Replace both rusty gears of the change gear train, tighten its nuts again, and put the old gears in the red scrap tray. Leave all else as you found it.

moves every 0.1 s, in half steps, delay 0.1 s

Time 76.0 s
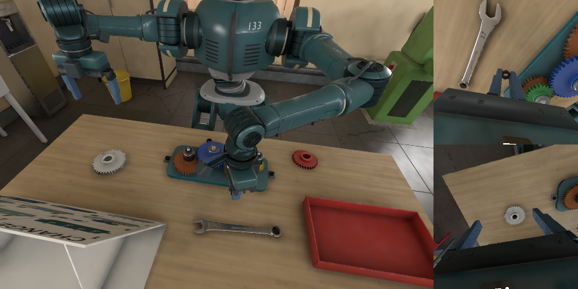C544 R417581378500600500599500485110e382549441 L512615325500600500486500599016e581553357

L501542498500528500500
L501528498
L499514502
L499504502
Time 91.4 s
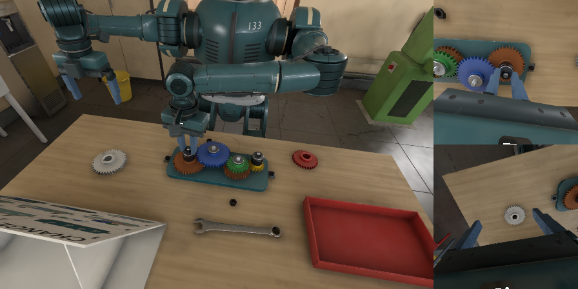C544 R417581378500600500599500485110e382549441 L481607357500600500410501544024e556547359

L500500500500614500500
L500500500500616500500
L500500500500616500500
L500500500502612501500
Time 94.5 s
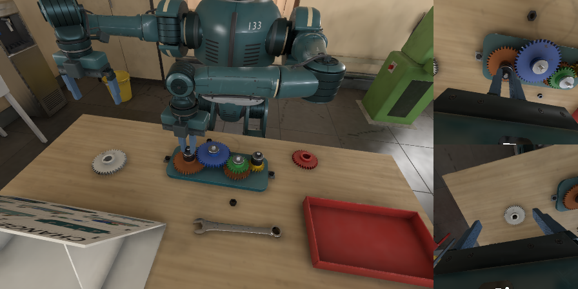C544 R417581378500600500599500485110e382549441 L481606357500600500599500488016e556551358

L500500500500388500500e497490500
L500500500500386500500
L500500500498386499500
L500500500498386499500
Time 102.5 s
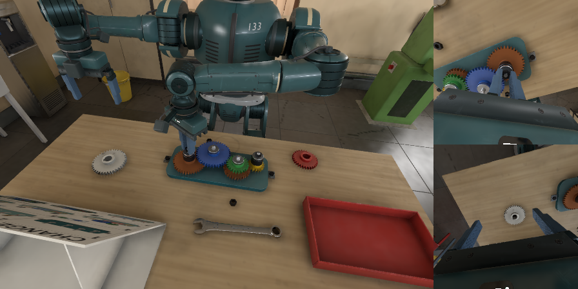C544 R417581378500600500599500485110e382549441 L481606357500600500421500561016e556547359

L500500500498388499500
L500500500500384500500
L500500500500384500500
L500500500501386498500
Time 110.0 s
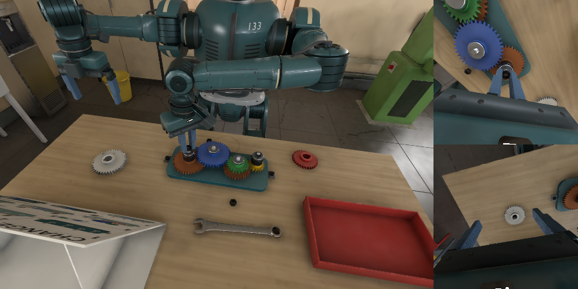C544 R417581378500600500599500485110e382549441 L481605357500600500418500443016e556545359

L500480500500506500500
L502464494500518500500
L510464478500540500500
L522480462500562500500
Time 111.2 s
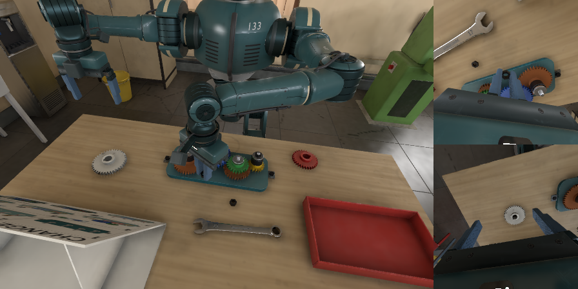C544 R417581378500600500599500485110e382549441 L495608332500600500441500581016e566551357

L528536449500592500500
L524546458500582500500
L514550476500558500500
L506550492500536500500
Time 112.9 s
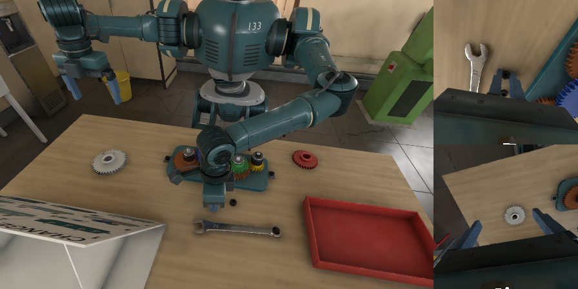C544 R417581379500600500599500485110e382549441 L500623323500600500502500600016e566559357

L500502500500500500514
hold
hold
hold
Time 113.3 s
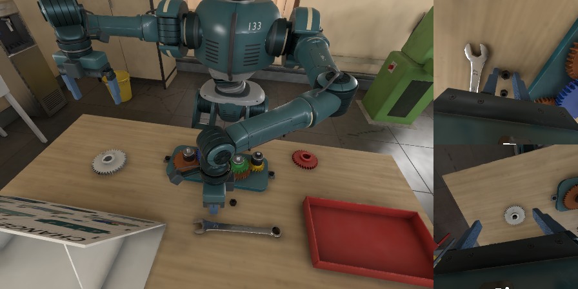C544 R417581379500600500599500485110e382549441 L499623323500600500502500600030e566559357

L499484502500502500500
L499462502500506500514
L492442514500528500500
L483434532500552500500
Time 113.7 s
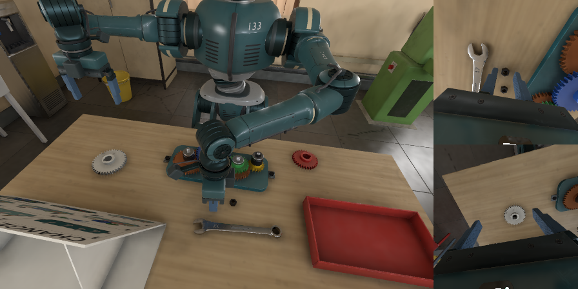C544 R417581378500600500599500485110e382549441 L499618323500600500506500600038e567557357

L468442553502576501500
L458454571503592500500
L455462578500602500500
L455462578500606500500
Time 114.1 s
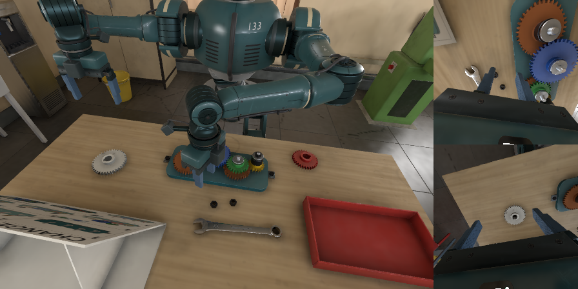C544 R417581378500600500599500485110e382549441 L491605338500600500568500574044e564550357

L457464575500600500500
L460468572503590500500
L465484561503574500500
L472502551500560500500
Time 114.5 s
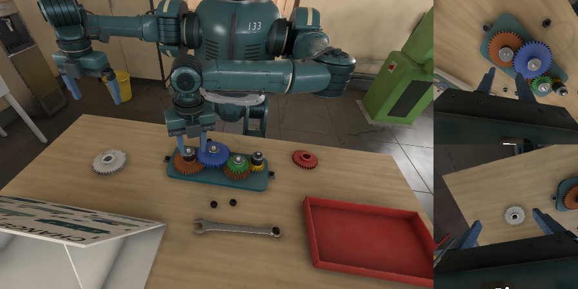C544 R417581378500600500599500485110e382549441 L484599352500600500598500522044e560547358

L483526532500538500500
L492544514500524500500
L499544502502510501500
L501532498
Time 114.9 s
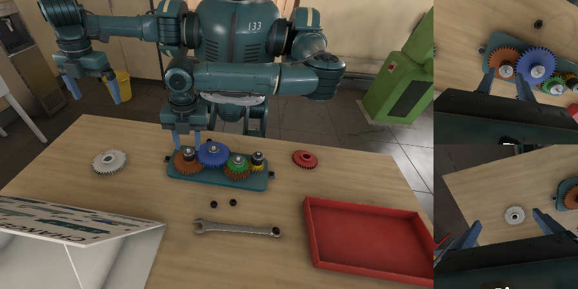C544 R417581378500600500599500485110e382549441 L480605357500600500600500495044e556550359

L501516498500500500500
L500506500500500500480
hold
L500500500
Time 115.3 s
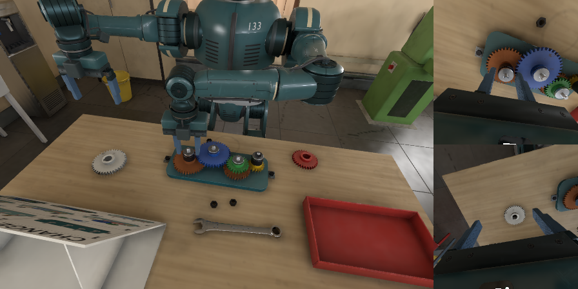C544 R417581378500600500599500485110e382549441 L481609357500600500600500495033e556552358

hold
hold
L500490500
L500478500500500500492
L500468500
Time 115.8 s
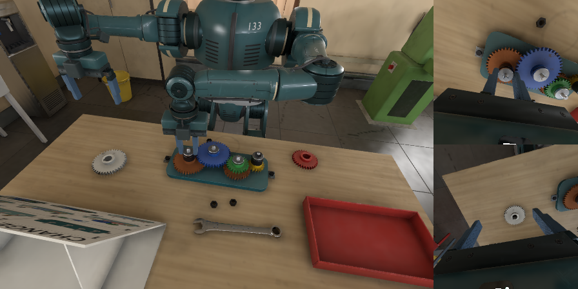C544 R417581378500600500599500485110e382549441 L481608357500600500600500495030e556552358

L500468500
L500478500
hold
hold
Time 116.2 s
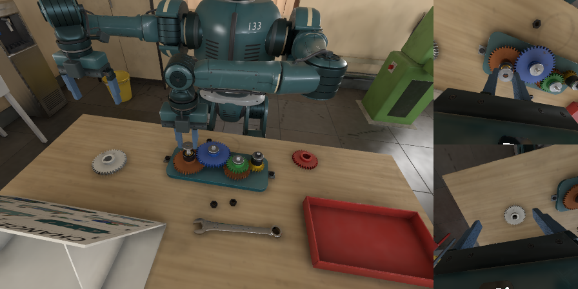C544 R417581379500600500599500485110e382549441 L481602357500600500600500495030e556549359

hold
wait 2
L501502523
L500504549500504500500
L500506580500508500500
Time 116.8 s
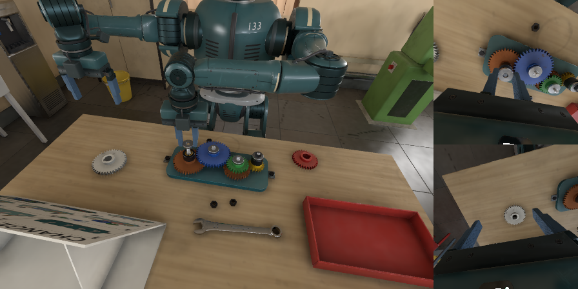C544 R417581378500600500599500485110e382549441 L481602360500600500600500495030e556549359

L501510600500508500500
L502514599500508500500
L502524582501508498500
L502546553501508498500
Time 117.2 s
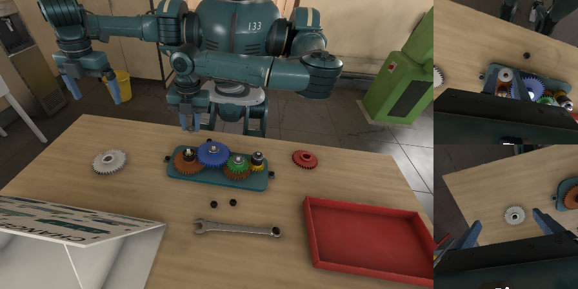C544 R417581379500600500599500485110e382549441 L481606381500600500599500488030e553550359

L501568527500508500500
L500572510502506501500
L499562502
L500544500500502500500
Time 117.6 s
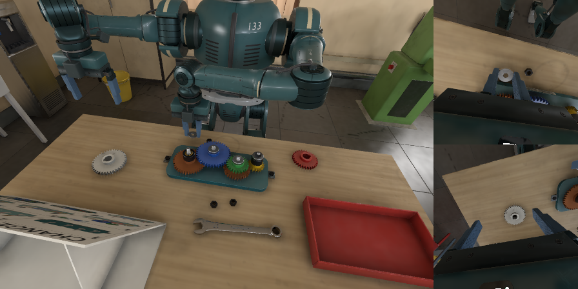C544 R417581378500600500599500485110e382549441 L481619385500600500599500484030e552557360

L500528500
L500514500
hold
hold
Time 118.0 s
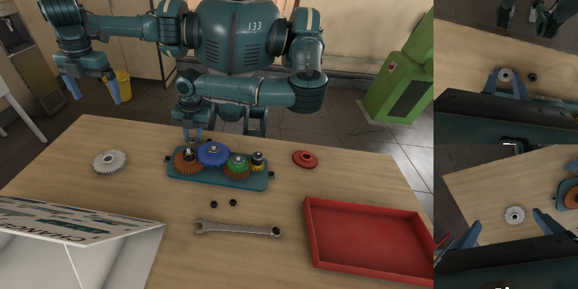C544 R417581379500600500599500485110e382549441 L481623385500600500599500483030e552559360

L500500500
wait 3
L500500500500500500514
L500502500
L500504500
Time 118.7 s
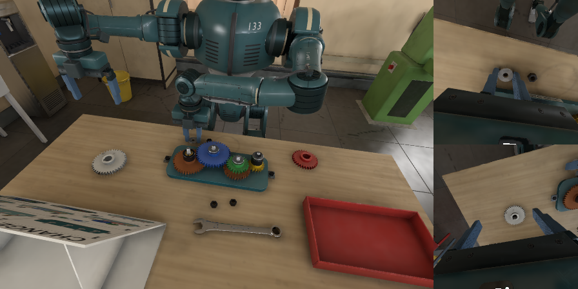C544 R417581379500600500599500485110e382549441 L481623385500600500599500483036e552559360

hold
L498494499
L498474499
L505450493
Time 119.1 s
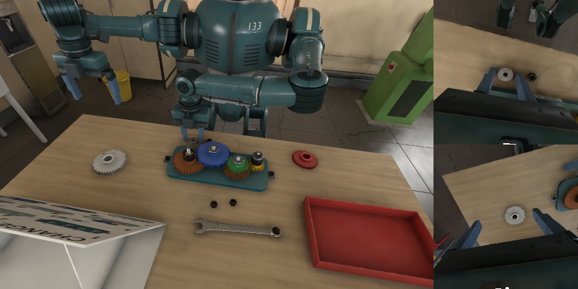C544 R417581378500600500599500485110e382549441 L481621385500600500599500483044e552558360

L517434480
L529432459
L545436436
L553444425
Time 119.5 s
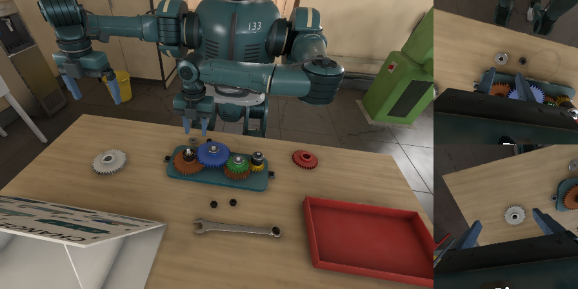C544 R417581379500600500599500485110e382549441 L485609379500600500599500483044e556552358

L553454427
L546464434
L538484446
L529508459
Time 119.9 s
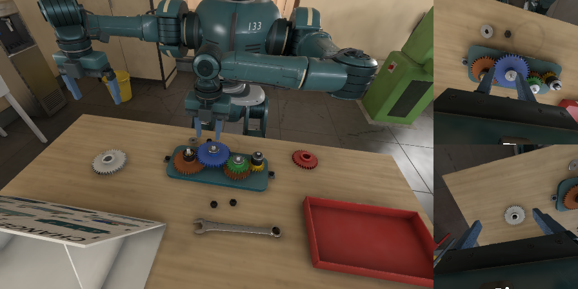C544 R417581379500600500599500485110e382549441 L496600364500600500599500483044e570548357

L517534480
L505546493
L500540500
L499524502
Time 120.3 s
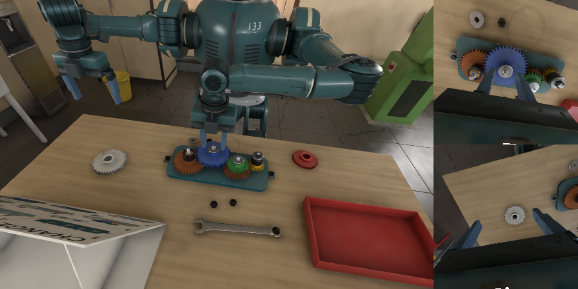C544 R417581378500600500599500485110e382549441 L499606360500600500599500483044e574551357

L499510502
hold
L500500500500500500480
hold
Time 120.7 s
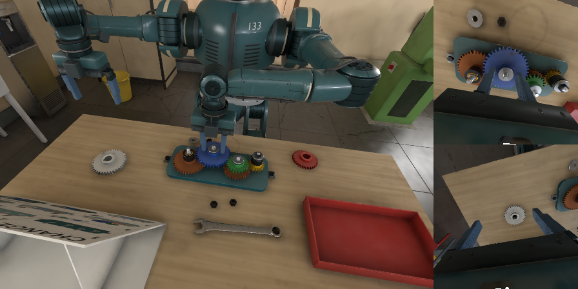C544 R417581378500600500599500485110e382549441 L499608360500600500599500483044e574552357

hold
hold
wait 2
L500500500500500500491
L500490500
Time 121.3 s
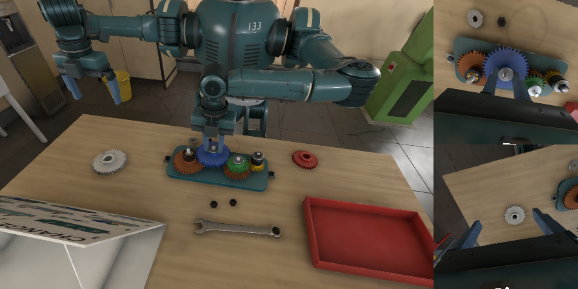C544 R417581378500600500599500485110e382549441 L499608360500600500599500483030e574552357

L500478500
L500468500
L500468500
L500478500
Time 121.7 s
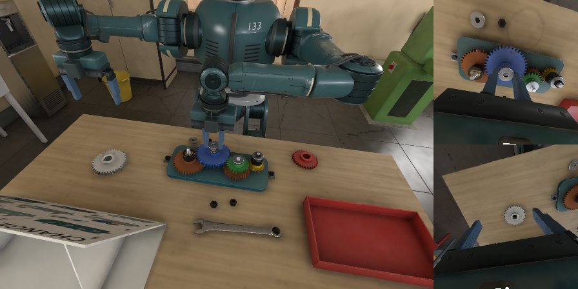C544 R417581378500600500599500485110e382549441 L499604360500600500599500483030e574550357

hold
hold
hold
L511502520
L521502544
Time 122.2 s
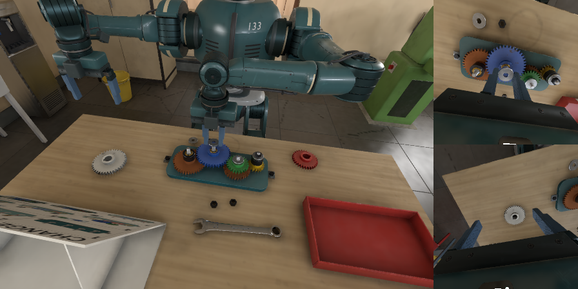C544 R417581378500600500599500485110e382549441 L499602360500600500599500483030e574549357

L531500568
L538502582
L537514577
L530532562
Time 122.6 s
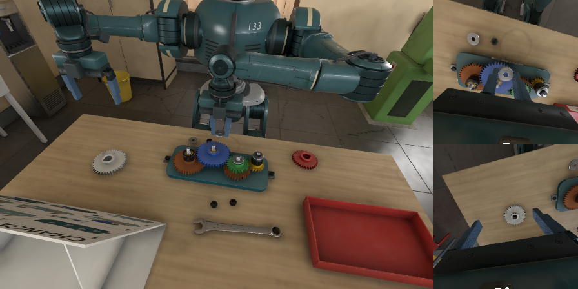C544 R417581378500600500599500485110e382549441 L505602373500600499599500483030e578549357

L518554537
L507572517
L500572503
L500562500
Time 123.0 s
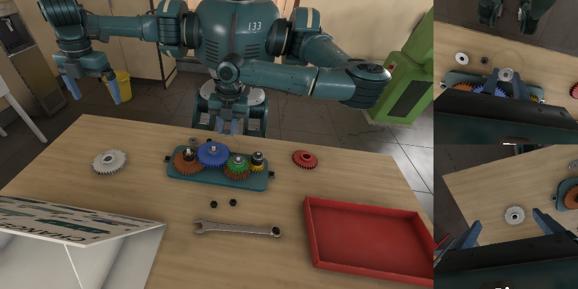C544 R417581378500600500599500485110e382549441 L509615382501600500599499483030e580557357

L500542500
L500528500
L500514500
hold
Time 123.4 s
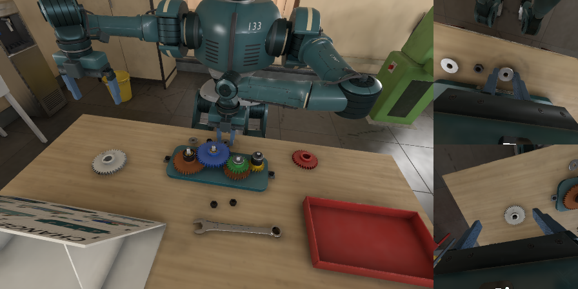C544 R417581378500600500599500485110e382549441 L509623382500600500599500483030e580560358

hold
L500500500
hold
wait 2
L500500500500500500514
